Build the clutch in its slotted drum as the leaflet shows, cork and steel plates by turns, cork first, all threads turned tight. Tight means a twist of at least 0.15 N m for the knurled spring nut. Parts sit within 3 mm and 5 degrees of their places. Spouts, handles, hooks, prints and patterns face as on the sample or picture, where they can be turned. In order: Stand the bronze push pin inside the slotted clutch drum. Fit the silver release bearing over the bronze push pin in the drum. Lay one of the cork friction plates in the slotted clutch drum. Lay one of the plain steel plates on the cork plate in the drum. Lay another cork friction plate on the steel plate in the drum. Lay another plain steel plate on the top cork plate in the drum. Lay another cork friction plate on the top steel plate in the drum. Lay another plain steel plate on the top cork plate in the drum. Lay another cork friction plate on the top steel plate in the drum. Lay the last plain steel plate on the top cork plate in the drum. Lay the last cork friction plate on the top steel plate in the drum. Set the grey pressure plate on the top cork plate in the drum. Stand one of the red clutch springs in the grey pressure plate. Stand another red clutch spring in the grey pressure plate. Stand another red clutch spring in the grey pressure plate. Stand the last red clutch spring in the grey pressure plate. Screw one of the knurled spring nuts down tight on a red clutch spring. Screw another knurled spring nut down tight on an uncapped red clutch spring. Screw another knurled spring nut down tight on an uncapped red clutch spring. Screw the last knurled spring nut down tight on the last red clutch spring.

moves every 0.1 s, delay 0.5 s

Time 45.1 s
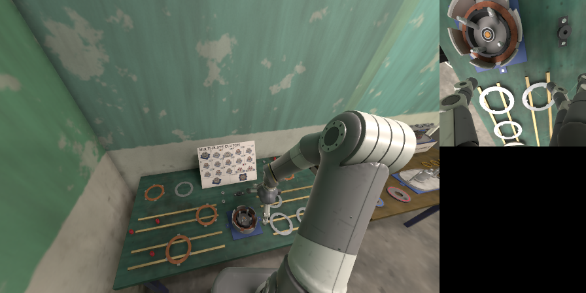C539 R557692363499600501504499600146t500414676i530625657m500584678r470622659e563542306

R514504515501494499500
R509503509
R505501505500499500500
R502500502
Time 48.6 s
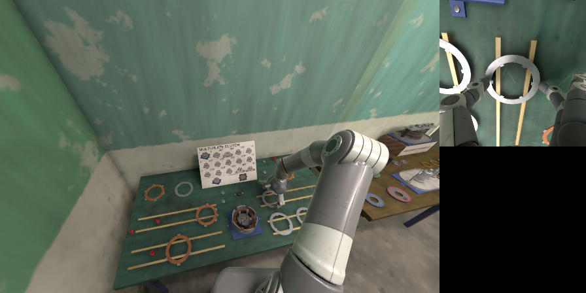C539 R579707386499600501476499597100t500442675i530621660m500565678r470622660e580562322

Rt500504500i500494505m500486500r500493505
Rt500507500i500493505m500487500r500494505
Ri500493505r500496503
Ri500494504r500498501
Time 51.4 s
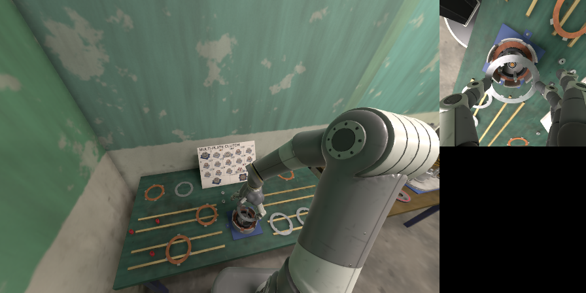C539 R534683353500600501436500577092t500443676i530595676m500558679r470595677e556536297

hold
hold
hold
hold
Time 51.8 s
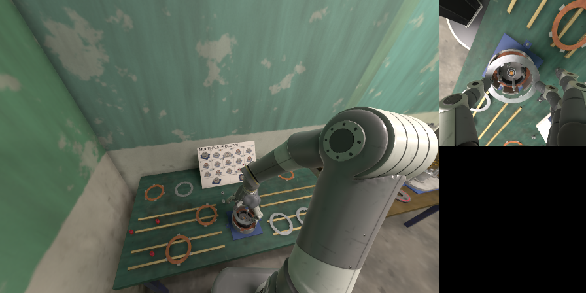C539 R530683350500600500433500574092t500443676i530595676m500558679r470595677e554535296

R501509498
R502519497501500500500
R502522498
R501519499500500499500
R500514500
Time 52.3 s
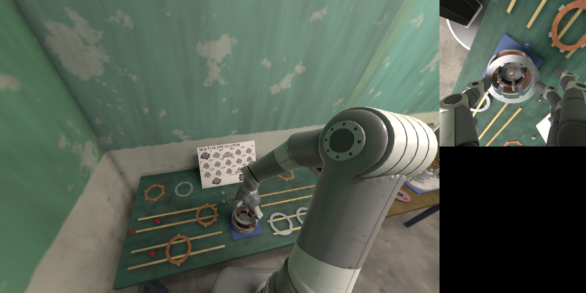C539 R530683350500600500433500574092t500443676i530595676m500558679r470595677e554535297

R499510500
R500507500500500500500
R500506500499500500500
R500504500
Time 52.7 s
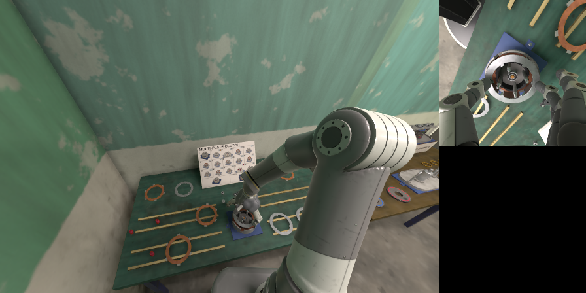C539 R531691349500600500433500574092t500443676i530595676m500558679r470595677e555538302

hold
hold
Rt500506500i500503499m500490500r500503498
Rt500499500i500514493m500497500r500514492
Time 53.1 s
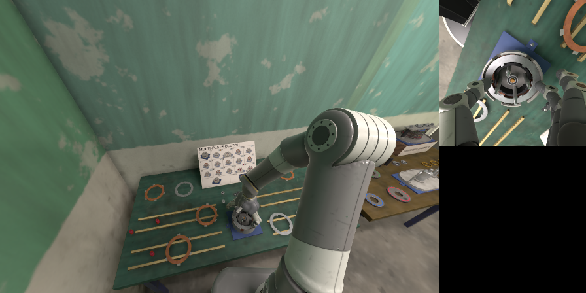C539 R531695350500600500433501574092t500443676i530595676m500558679r470595677e554540307

Rt500492500i500521487m500506500r500517491
Rt500489499i500524484m500509499r500522486
Rt500488499i500516489m500511499r500518487
Rt500487499i500511492m500513499r500513490
R500498499t500488499m500514499
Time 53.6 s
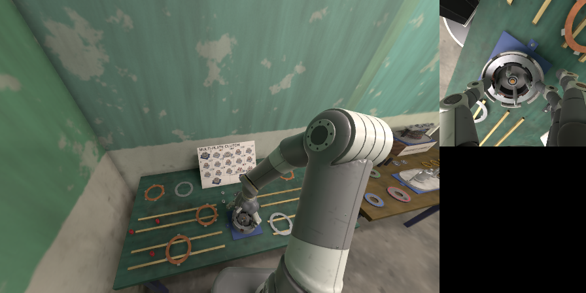C539 R530696350500600499433501574092t500443676i530595676m500558679r470595676e555541308

R500491500t500492498m500509499r500503497
R500482500t500497499m500503500
R501475500501500500500t500502500m500497500
R500476499t500504501m500495501
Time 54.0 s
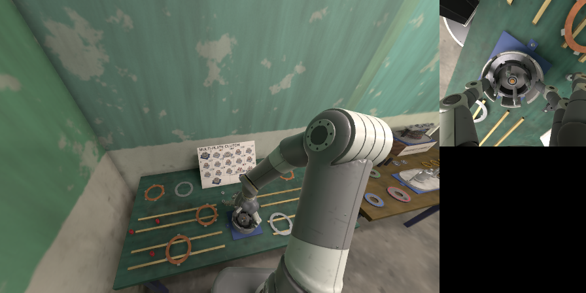C539 R530696350501600499433501574097t500438676i530620661m500559678r470617663e554541308

R500483499e503493483
R500491501e504497491
R501496501500500501500m500499500e502499497
R500499500
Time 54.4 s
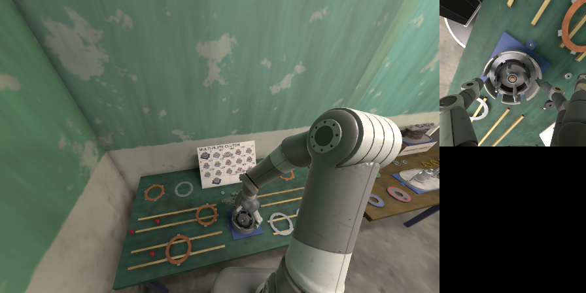C539 R530692350500600499433501574122t500427675i530624657m500572677r470624657e555539304

hold
hold
hold
hold
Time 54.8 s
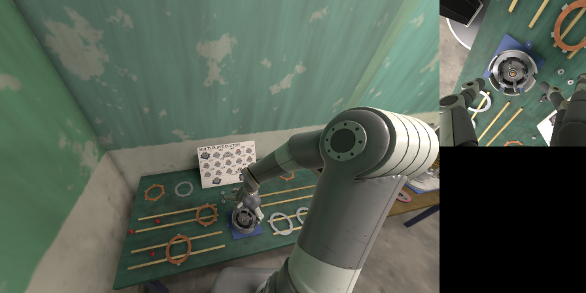C539 R531684349501600500433500574114t500430676i530625657m500567678r470624657e555535296

hold
R493502502500503500500t500491500m500509500
R484505503500507500500t500485501m500517500
R474509505500510500500t500488501
R466511507500513500500t500491500
R461512508501515500500
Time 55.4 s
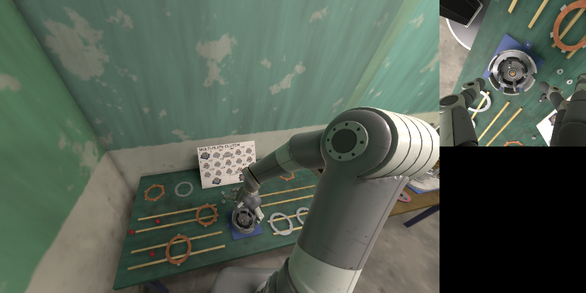C539 R531684349500600500433500574113t500430676i530625657m500567678r470625657e555535296

R459512508501516500500t500496499
R458513507501517500500t500498500
R459513508501517500500t500499500
R459513508501516500500
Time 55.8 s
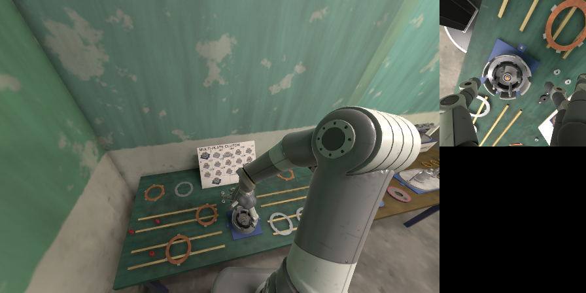C539 R524686351500600500440500580139t500419677i530625657m500581678r470625657e552536301

R459513508501516501500
R462512507501515501500
R466510507501514501500
R473508505501511500500
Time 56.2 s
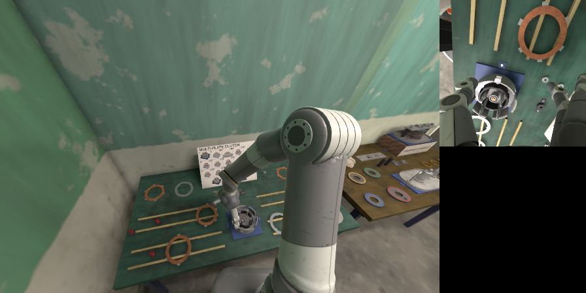C539 R506692354500600501462499592146t500414676i530625657m500584678r470625657e541541311

R479506504500508500500
R486504503500505501500e494506505
R492503502501503501500e498504503
hold
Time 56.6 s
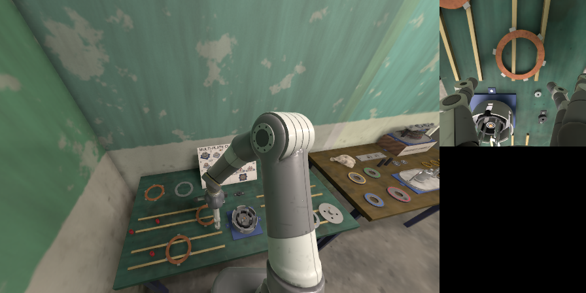C539 R489697357500600501485499599146t500414676i530625657m500584678r470625657e528547318

hold
R500499500500500500500
R500500500
hold
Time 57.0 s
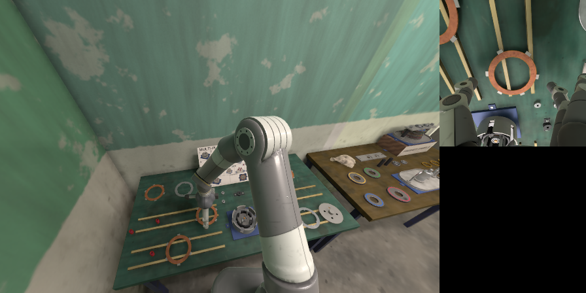C539 R479700359500600501499499600146t500414676i530625657m500584678r470625657e522550321

hold
hold
R500508500
R500515500
R500518500
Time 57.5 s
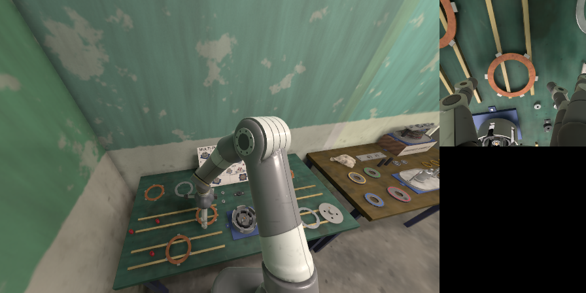C539 R478700359500600502500498600146t500414676i530625657m500584678r470625657e521550321

R500515500
R500511499
R500507500
hold
hold
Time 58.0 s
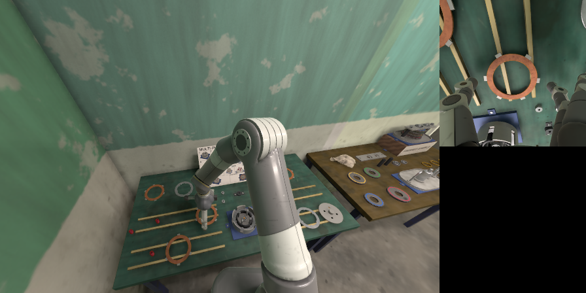C539 R478705359500600502500498600146t500414676i530625657m500584678r470625657e519554324

hold
Rt500509500m500492500
Rt500506501m500497501
Rt500508502i500497503m500487503r500496504
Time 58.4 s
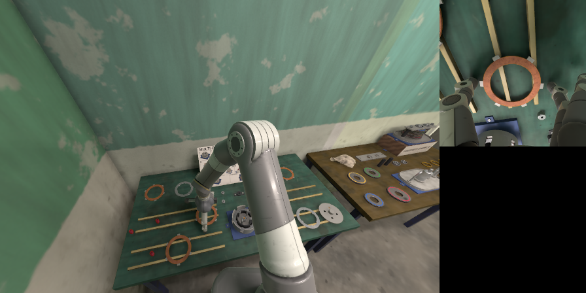C539 R478709359500600502500498600146t500414676i530625657m500584678r470625657e517556326

Rt500515503i500493506m500476504r500494505
Rt500521503i500493506m500467503r500493506
R500501500t500521503i500492506r500492506
Rt500521502i500492506m500470501r500492506
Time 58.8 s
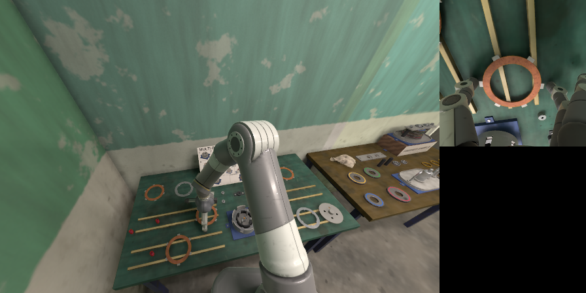C539 R478709359500600502500498600139t500418676i530625657m500580678r470625657e517556326

Ri500492506r500492506
R501498500i500492505r500492505
R501493500i500492505r500492505
R505486499500501500500i500493504m500469502r500492505
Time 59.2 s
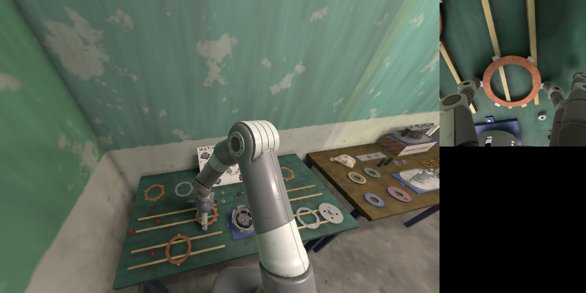C539 R478709359500600502500498600130t500421677i530618662m500574680r470619662e517556326

R512477498500502500500i500492504r500492505
R521470496500503500500r500492505
R532466494500505500500i500494503r500494503
R539466493499507500500i500494503
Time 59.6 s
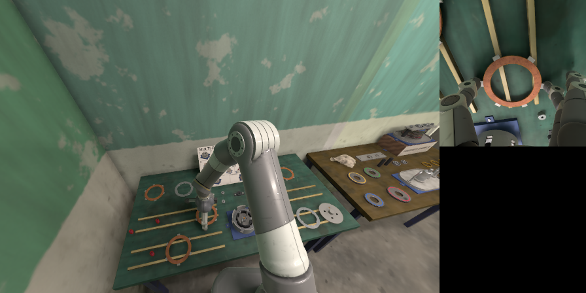C539 R478708359500600502500498600130t500422677i530609669m500575679r470609669e518555325

R543469492499507500500
R547476491499508500500r500498501
R550484490499508500500
R550492491499508500500
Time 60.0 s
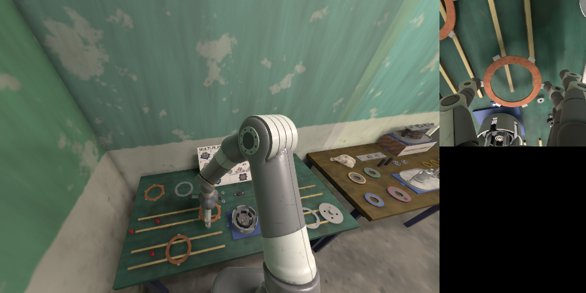C539 R485698358500600502504498600129t500422677i530600674m500575679r470600674e523548319

R549498491499508500500
R543502492499508499500
R535504494500506499500
R525504496500504499500e511500499
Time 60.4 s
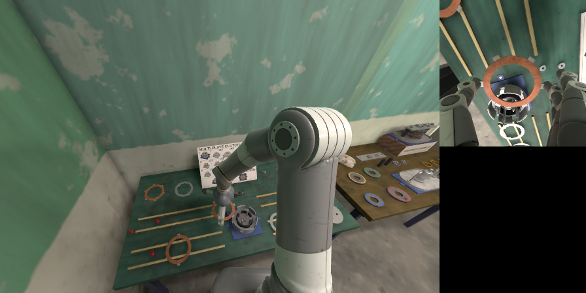C539 R505685355500600502516498599130t500422676i530595676m500575680r470597676e535538306

R516503496e509500501
R508502498500502500500e503500501
R503501500500501500500e500501500
R500500500
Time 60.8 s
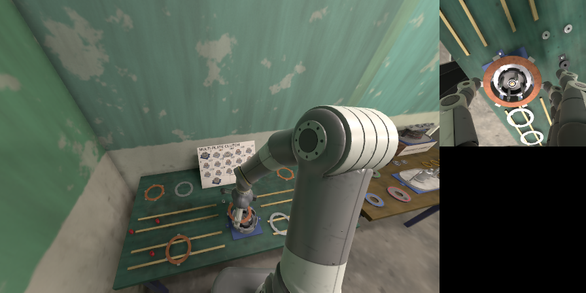C539 R524685351500600501527499596130t500422676i530595676m500575680r470596676e543534298

hold
hold
hold
hold
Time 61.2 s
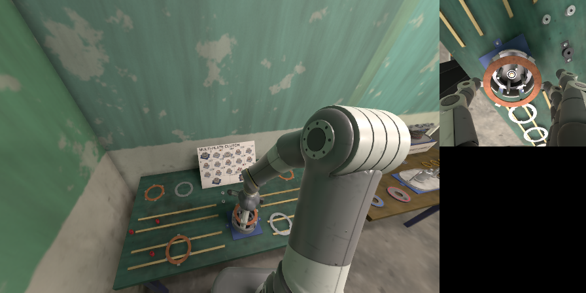C539 R531686350500600501531499595130t500422676i530595676m500575680r470596676e546534298

hold
R499509500
R499519499501499500500
R499522499
R500519499
R500515499
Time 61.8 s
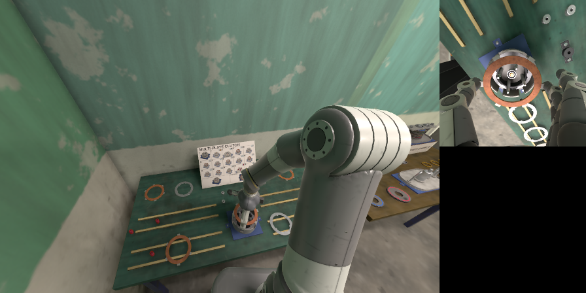C539 R531686350500600501531499595130t500422676i530595676m500575680r470596676e546534298

R500513500
R500513500
R500513500
R500511500
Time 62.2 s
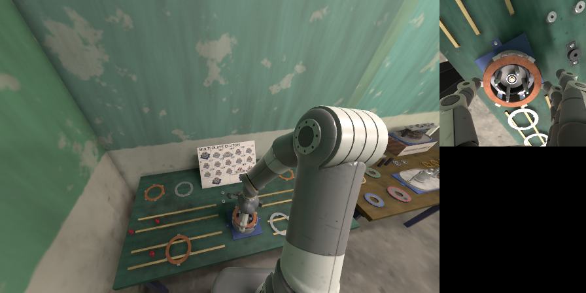C539 R530694349500600502530498595130t500422676i530595676m500575680r470596676e546537303

R500508500
R501505500
hold
hold
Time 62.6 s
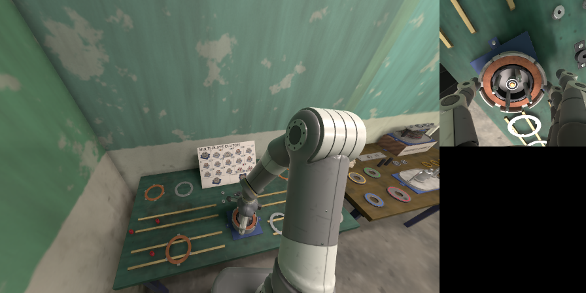C539 R530700350500600502530498595130t500422676i530595676m500575680r470596676e545540310

hold
Rt500510502m500484502
Rt500499500m500500501
Rt500499500m500502500
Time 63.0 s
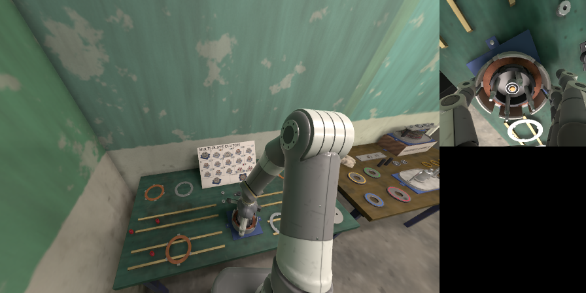C539 R531703350500600502530498595130t500422676i530595676m500575680r470596676e544543313

Rt500498500m500503500
Rt500497500m500502500
hold
R500495500i500507497m500502500r500507497
R500487500t500498500i500517491m500503499r500517490
R504477499t500498500i500518489m500503499r500521487
R511470499500497500500t500498500i500515490m500503499r500518487
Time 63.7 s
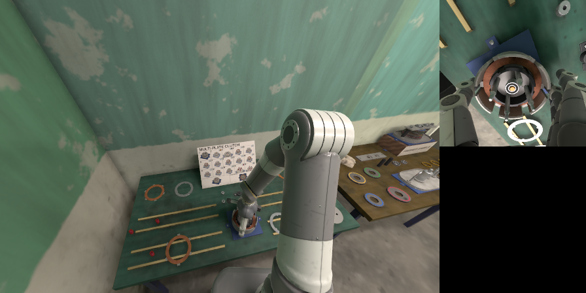C539 R531703350500600502530498595135t500419676i530595676m500578679r470596676e544543313

R523476499500493500500t500498500i500512491r500513490
R538491498499490500500i500511491r500508493
R547504498499488500500i500508493r500505495
R549508498499487500500r500503497
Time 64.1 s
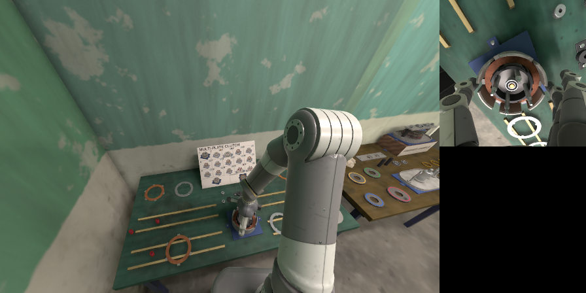C539 R531697350500600502530498595142t500416676i530609669m500581679r470609669e545539308

R548509497500487500500i500503498
R548508498500487500500
R547508499500487499500r500501500e531508497
R543507498500488499500
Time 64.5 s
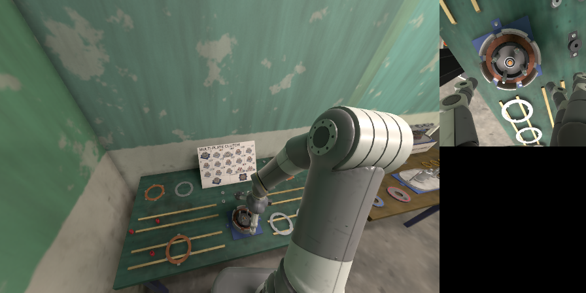C539 R546692349500600502516498599145t500414676i530622659m500583678r470622659e554537300

R536506498500490499500
R529505498500493499500
R521504499500495500500
R513502500500497500500
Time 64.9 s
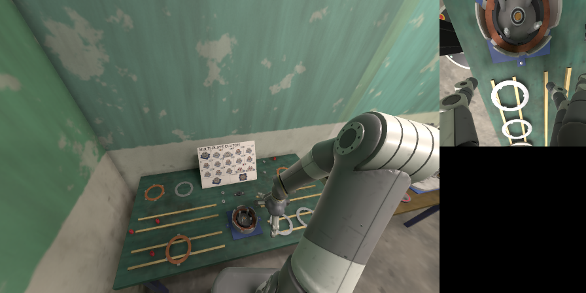C539 R565695349499600502498498600145t500414676i530625657m500583678r470624657e565539300

R507501500500498499500
hold
hold
hold
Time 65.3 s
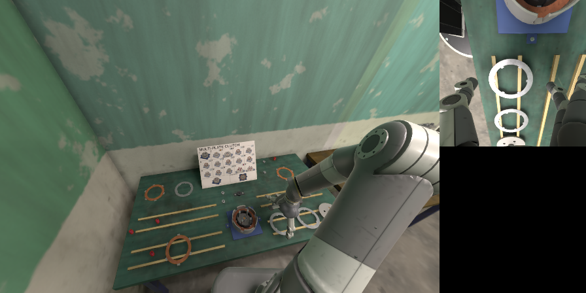C539 R579698348499600502484498599145t500414676i530625657m500583678r470625657e576543298

hold
hold
hold
hold
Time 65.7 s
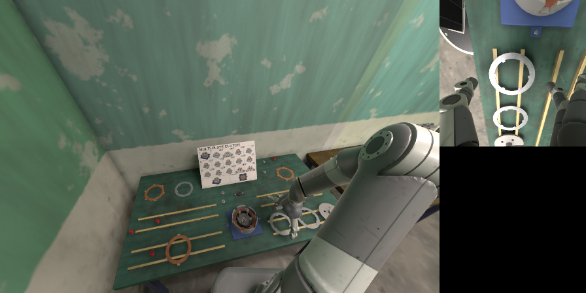C539 R582699348500600501481499598145t500414676i530625657m500583678r470625657e578544298

R500502500t500508500m500493500
R500505500t500512500m500489500
R500507500t500511500m500489500
R500507500t500508499m500490499
R499507500t500505500m500489500
R499507500t500505500m500491500
R500507500t500506500m500495500
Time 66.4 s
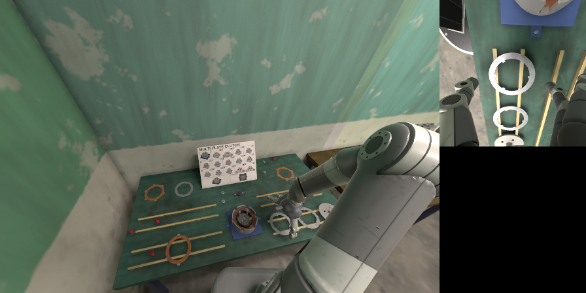C539 R582699348500600502481499598138t500418676i530625657m500579679r470625657e578544299

R500507500t500508500m500497500
R500507500t500501500m500493500
R500506500t500511501i500497503m500476499r500497503
R500506500t500503500i500500499m500501500r500500499
